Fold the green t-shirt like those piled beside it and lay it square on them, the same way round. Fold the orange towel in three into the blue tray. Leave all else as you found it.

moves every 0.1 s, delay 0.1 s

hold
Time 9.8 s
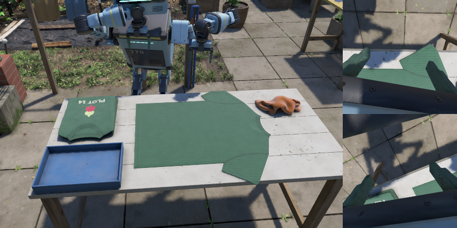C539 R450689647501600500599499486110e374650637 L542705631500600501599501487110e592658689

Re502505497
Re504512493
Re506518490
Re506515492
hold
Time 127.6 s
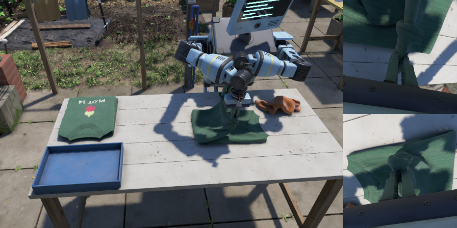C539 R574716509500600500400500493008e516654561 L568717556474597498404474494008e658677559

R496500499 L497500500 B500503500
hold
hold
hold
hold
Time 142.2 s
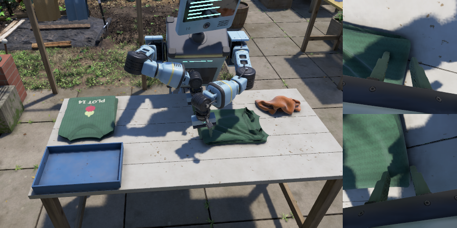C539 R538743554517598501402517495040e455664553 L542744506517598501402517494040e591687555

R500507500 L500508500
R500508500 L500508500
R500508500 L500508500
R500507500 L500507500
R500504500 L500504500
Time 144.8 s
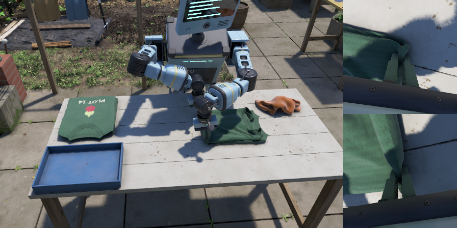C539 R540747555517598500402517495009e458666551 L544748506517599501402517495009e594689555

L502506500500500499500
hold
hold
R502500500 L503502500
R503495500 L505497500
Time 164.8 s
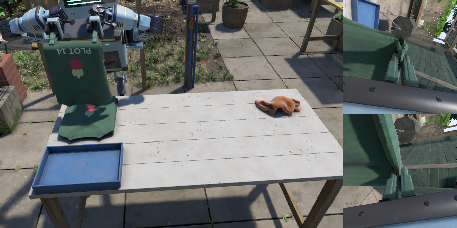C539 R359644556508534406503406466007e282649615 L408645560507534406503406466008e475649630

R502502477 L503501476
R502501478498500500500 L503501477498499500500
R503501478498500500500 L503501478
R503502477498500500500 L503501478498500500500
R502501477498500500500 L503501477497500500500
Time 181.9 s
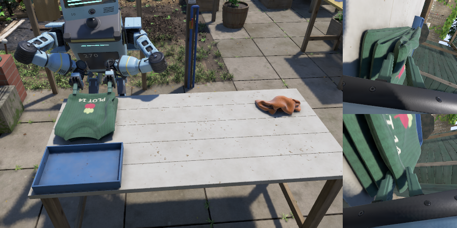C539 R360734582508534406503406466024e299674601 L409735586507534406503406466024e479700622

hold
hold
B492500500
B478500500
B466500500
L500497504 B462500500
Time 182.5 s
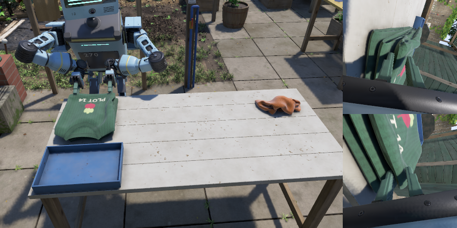C539 R360734587508534406503406466024e299674605 L408735591507535407503406465024e478700626

B469500500
B485500500
hold
hold
hold
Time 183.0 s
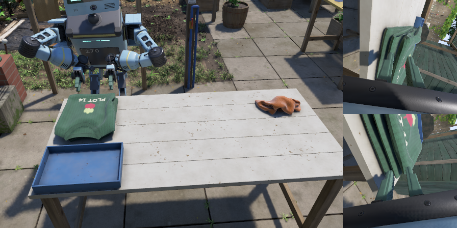C539 R359734599508534406503406466024e297674618 L407735603507534406503406466024e477700638

hold
hold
hold
R497492500504500500500 L503492500504500500500
R495484501507501501503 L505483501507500500503
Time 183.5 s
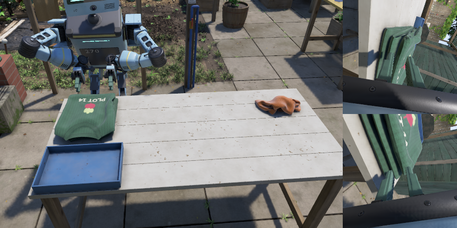C539 R358733598508536407503407464024e296673618 L408733602507537407503407463024e478699638

R494480501508501501500 L506479501508501501500
R494481501509500501504 L507481501509501501500
R494481501509500500500 L507480501508501501500
R493481501509501500500 L506480501508501500503e509480506
R493481501509501501500e483481513 L506480501508500500500e508480505
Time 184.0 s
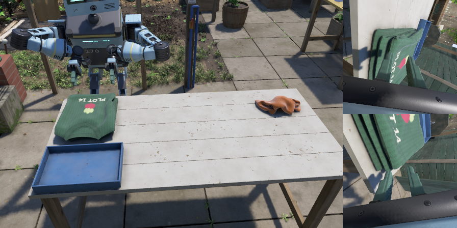C539 R355723599506549413503413451029e286665622 L411723603506549413503413451030e484692641

R493482501509501501503e484482513 L506481501509500501500e508483506
R493486500511501501500e480487513 L506486500511500501500e509485508
R491491499513500501500e479491514 L506491500513500501504
R490492498514500501500e479494513 L507492500515500501500
R490492499515500501504e481501510 L507492500515500501500
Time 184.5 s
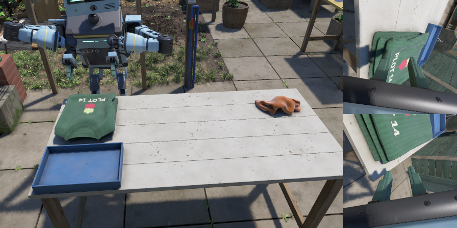C539 R351715599504567426504426433032e276657630 L414715603505567426504426433034e488683645

R491492499515500501500e484503508 L507492500514500501500
R490493499515500501500e486504507 L506492500514500500504
R490492499514500501500e489503506 L506492500515500500500
R490492500514500501504 L506492501515500501500
R491491500514500501500 L506491501514500501500
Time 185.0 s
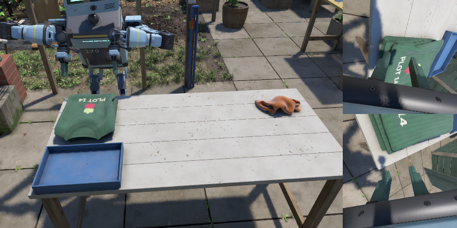C539 R345711599503585447505447415040e267658634 L418711603504585447505447415038e490678647

R491491500515500500500 L507491501514500501504
R490491500515500501500 L506491501515500501500
R490491500514500501504 L506491501515500501500
R491490500514500501500 L506491501514501501500e496487500
R491491500514500501500 L506491501513500501500e498484502
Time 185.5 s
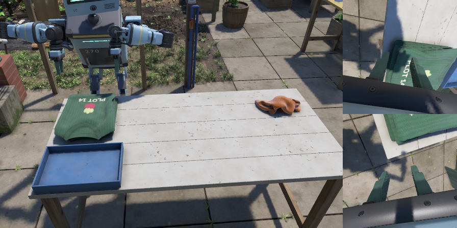C539 R340705599502596473506472404044e265658636 L422705604501596473506473404042e489675646

R495495500508500500500 L504494501508500500500e497491500
R498499500503500500500 L501498500503500500503e499497500
hold
hold
hold
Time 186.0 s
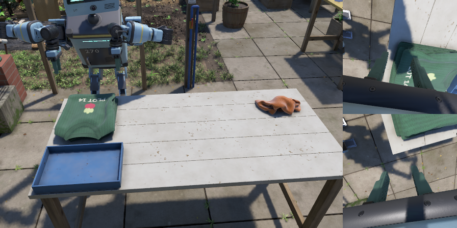C539 R338703599501599483506483402044e265658636 L423703604501599483506483402045e488670647

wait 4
B501501500
B501503500
B501505500
B502506500
B503508500
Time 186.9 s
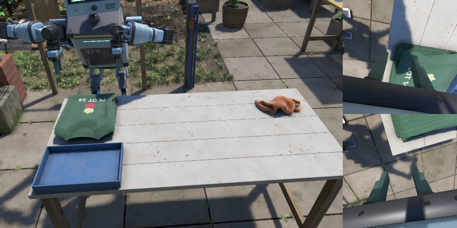C539 R340703598501599483506483402044e267658635 L424703604501598483506483402045e489671647

B503509500
B503511500
B503512500
B504513499
B505515499
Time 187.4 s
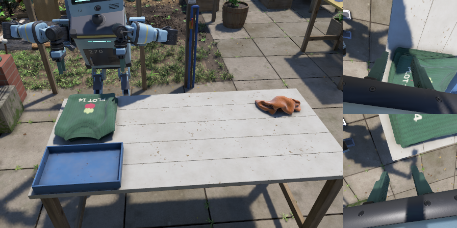C539 R346703597501599483506483402044e272658634 L430703602501598483506483402045e495671645

B505517500
B505518500
B506519500
B506520500
B506522500
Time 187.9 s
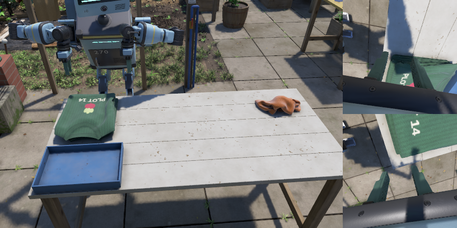C539 R356703595501599483506483402044e284658632 L441703600501598483506483402045e507671643

B507523499
B507524499
B508526500
B508527500
B508528500
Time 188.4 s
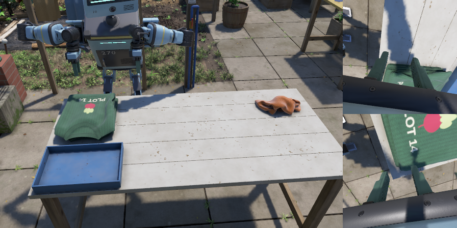C539 R369703592501599483506483402044e295658630 L454703597501598483506483402045e518671640

B509529499
B509530499
B509531500
B510532500
B510533499
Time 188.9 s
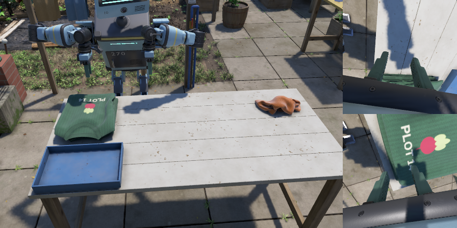C539 R388703589501599483506483402044e315658626 L472703593501598483506483402045e538671636

B510533499
B510534500
B511535500
B511536499
B511537499
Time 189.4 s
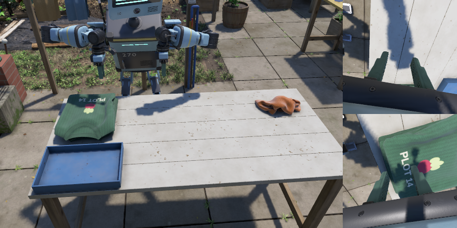C539 R405703585501599483506483402044e331658623 L490703590501598483506483402045e553671632

B511538500
B511538500
B511538499
B512539499
B512539499
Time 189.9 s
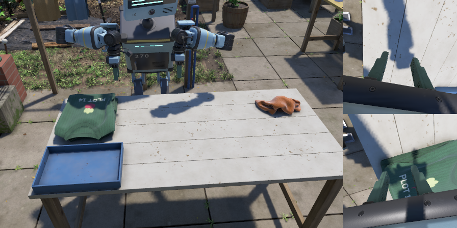C539 R426703581501599483505483402044e352658619 L511703585501598483505483402045e575671628

B512540500
B512540500
B512540499
B512540499
B512540499
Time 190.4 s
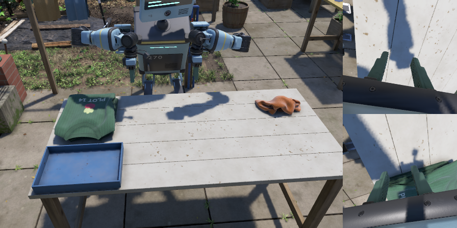C539 R449703576501599483505483402044e374658614 L533703580500598483505483402045e597671623

B512540500
B512541500
B512541499
B512540499
B512539499
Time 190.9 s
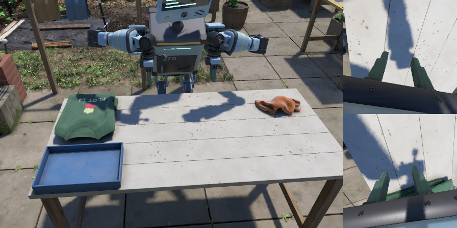C539 R472703571501599483505483402044e397658609 L556703575500598483505483402045e620671617

B512539500
B512539500
B512539499
B512539499
B511538499
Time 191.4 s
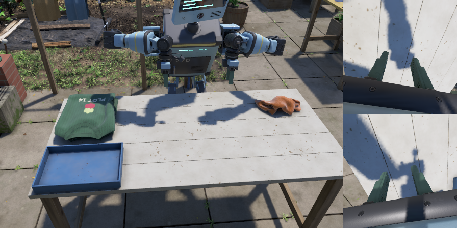C539 R493703566501599483505483402044e419658604 L578703570500598483505483402045e642671612

B511538500
B511537500
B511536499
B511535499
B510535500
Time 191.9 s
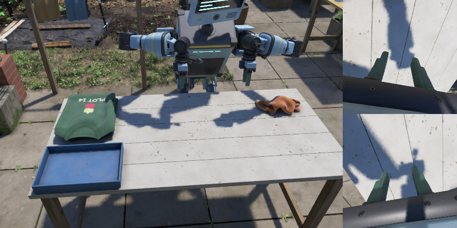C539 R514703561501599483504483402044e440658600 L599703565500598483504483402045e663671607

B510534500
B510533499
B510532499
B509531500
B509531500
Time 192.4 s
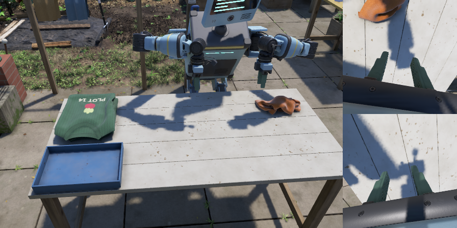C539 R533703557501599483504483402044e459658596 L618703561500598483504483402045e682671603

B509530499
B509528499
B508527500
B507526500
B507525500
